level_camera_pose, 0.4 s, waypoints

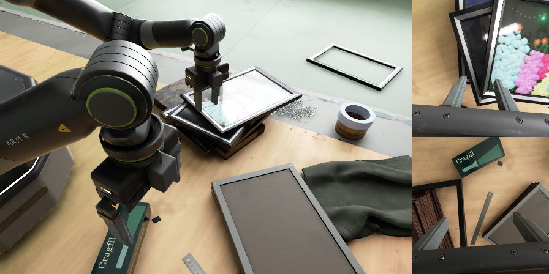R -83 355 218, 0 100 0, 48 0 88, 110. L 1 478 620, -1 100 -1, 80 1 60, 46. Camera 647, 0 70 71, 100 0 0
R479589304500600500548500588110 L500619405499600499580501560046

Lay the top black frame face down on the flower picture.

L504628405500600500582500557046
